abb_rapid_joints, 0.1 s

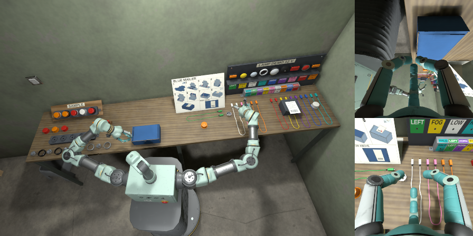R joints 91 77 -73 74 -104 69 -92, 597 -582 1014, 76 11 -64, -19 -90 -38, 46, tips 0 -31 147, 27 15 146, -27 15 146. L joints 105 73 -78 125 -85 97 63, 355 238 1008, 5 -53 -85, 82 51 -27, 9, tips 0 13 146, 11 -6 146, -11 -6 146. Torso joints 246. Base. Camera -282 -278 2238, 54 11 -83, 5 -99 -10
T_ROB_R: MoveAbsJ [91.4,76.6,-72.6,74.4,-103.9,69.4,-91.6], vmax, fine, tool0;
T_ROB_R: g_MoveTo 45.9;
T_ROB_R: Set_thumb [0.0,-31.3,146.6];
T_ROB_R: Set_index [26.8,15.2,146.2];
T_ROB_R: Set_middle [-26.7,15.2,146.4];
T_ROB_L: MoveAbsJ [104.9,73.3,-77.9,124.6,-84.9,96.5,62.7], vmax, fine, tool0;
T_ROB_L: g_MoveTo 9.0;
T_ROB_L: Set_thumb [0.0,12.7,146.4];
T_ROB_L: Set_index [10.8,-6.4,146.5];
T_ROB_L: Set_middle [-10.7,-6.0,146.5];
Set_torso [245.5];
Set_base [0.0,0.0,0.0];

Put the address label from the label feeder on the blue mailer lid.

T_ROB_R: MoveAbsJ [91.4,76.6,-72.6,74.2,-103.8,69.3,-91.8], vmax, fine, tool0;
T_ROB_R: g_MoveTo 46.2;
T_ROB_R: Set_index [27.0,15.4,146.2];
T_ROB_R: Set_middle [-27.0,15.3,146.4];
T_ROB_L: MoveAbsJ [104.9,73.1,-78.0,124.6,-84.9,96.5,62.8], vmax, fine, tool0;
T_ROB_L: g_MoveTo 9.3;
T_ROB_L: Set_thumb [0.0,12.6,146.1];
T_ROB_L: Set_index [11.8,-6.9,146.4];
T_ROB_L: Set_middle [-11.0,-6.3,146.6];
Set_base [3.3,-57.1,-0.1];
